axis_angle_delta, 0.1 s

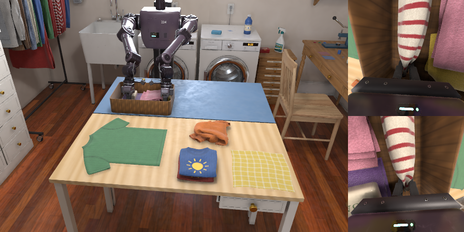R 740 -109 23, 32 0 -95, 95 0 32, 15. L 743 112 23, 31 0 -95, -95 0 -31, 16. Base. Camera 2240 297 870, -85 -8 -51, -9 100 0

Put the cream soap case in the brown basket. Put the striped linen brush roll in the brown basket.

right position: 0.0 0.0 0.0; gripper: 3.1
left position: -0.1 -0.1 0.2; rotation: -0.57 -0.82 -0.05 0.4; gripper: 3.1
base: 0.0 0.0 0.0
